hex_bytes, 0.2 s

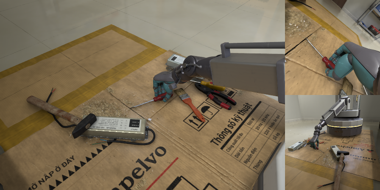R 69 632 675, -10 99 -2, -68 -5 73, 23, tips 15 18 122, 21 59 122, 4 53 123, -13 52 120, -28 59 108. Camera 655, 0 68 73, 100 0 0

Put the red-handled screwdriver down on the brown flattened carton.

800800800800800800F2081B8FD7CE8007CF7F47FF7E97DD8008008007FF7F27FF
